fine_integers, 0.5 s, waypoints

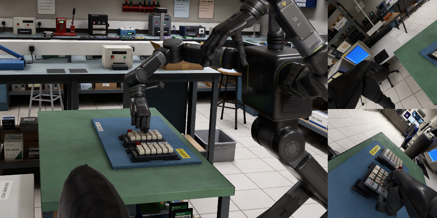R 500 -116 42, 1 -6 -100, -1 100 -6, 14, tips 17 26 107, 18 65 105, 7 43 74, -10 40 66, -21 39 60. L 417 443 412, 0 0 -100, -100 0 0, 96, tips 15 12 123, 21 -106 124, 4 -106 125, -13 -107 122, -28 -104 102. Base. Camera 909 1575 589, -27 -93 -25, -96 27 4
50029,-11591,4200,-214,31342,-943,1364,1685,2564,10669,1778,6510,10544,669,4347,7429,-956,4031,6608,-2143,3913,5969,41731,44304,41181,22213,-22189,8,9600,1505,1199,12309,2108,-10566,12424,400,-10619,12530,-1252,-10690,12154,-2813,-10437,10222,0,0,0

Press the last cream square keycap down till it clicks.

51071,-18701,9064,6044,30939,-775,2984,1486,1663,10667,1607,7796,10854,666,4391,7370,-957,4034,6623,-2127,3913,5972,41944,44279,41159,22199,-22174,-23,9600,1505,1199,12309,2108,-10565,12424,400,-10619,12530,-1252,-10690,12154,-2813,-10437,10222,4,-5,1
